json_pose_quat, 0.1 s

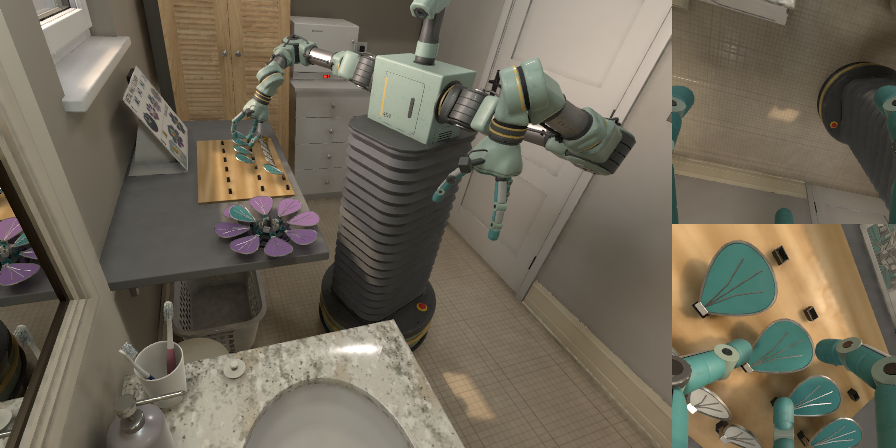R 426 -435 99, 38 -14 -91, 12 -97 20, 57, tips 0 -37 147, 31 18 147, -32 18 147. L 372 476 276, 0 0 -100, 40 -91 0, 142, tips 0 82 147, 71 -41 147, -71 -41 147. Base. Camera 1003 750 645, -55 -60 -58, -78 62 9
{"right": {"position": [0.426, -0.435, 0.099], "rotation": [0.087, 0.975, 0.079, 0.190], "gripper": 0.057, "thumb": [0.000, -0.037, 0.147], "index": [0.031, 0.018, 0.147], "middle": [-0.032, 0.018, 0.147]}, "left": {"position": [0.372, 0.476, 0.276], "rotation": [0.000, 0.978, 0.206, 0.000], "gripper": 0.142, "thumb": [0.000, 0.082, 0.147], "index": [0.071, -0.041, 0.147], "middle": [-0.071, -0.041, 0.147]}, "base": [0.000, 0.000, 0.000]}

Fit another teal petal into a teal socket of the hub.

{"right": {"position": [0.428, -0.440, 0.086], "rotation": [0.090, 0.975, 0.079, 0.190]}, "left": {"position": [0.373, 0.476, 0.276]}}
